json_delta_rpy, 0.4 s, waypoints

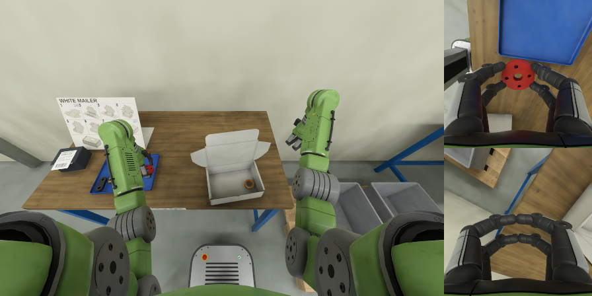R 561 -356 161, 1 0 -100, -55 83 0, 0, tips 18 -9 130, 18 4 130, -18 6 130, -18 -7 130. L 455 353 114, 1 1 -100, 98 19 1, 39, tips 19 28 146, 18 -28 146, -18 -28 146, -18 29 146. Base. Head 0 52. Camera 109 -1 724, 61 0 -79, 0 -100 0

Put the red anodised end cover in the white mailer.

{"right": {"position": {"x": 0.3, "y": 0.3, "z": 0.0}, "rotation": {"roll": -0.1, "pitch": 0.0, "yaw": 0.0}, "thumb": {"thumb_x": 0.0, "thumb_y": 1.6, "thumb_z": -0.7}, "index": {"index_x": 0.0, "index_y": -2.6, "index_z": -1.7}, "middle": {"middle_x": 0.0, "middle_y": -2.6, "middle_z": -1.1}, "ring": {"ring_x": 0.0, "ring_y": 2.9, "ring_z": -1.3}}, "left": {"position": {"x": -56.7, "y": -159.0, "z": -1.1}, "rotation": {"roll": -0.5, "pitch": 0.3, "yaw": -1.0}, "grip": 0.19, "thumb": {"thumb_x": -0.8, "thumb_y": -20.1, "thumb_z": -7.0}, "index": {"index_x": 0.0, "index_y": 30.0, "index_z": -11.1}, "middle": {"middle_x": 0.0, "middle_y": 30.2, "middle_z": -11.1}, "ring": {"ring_x": 0.0, "ring_y": -31.0, "ring_z": -11.1}}}
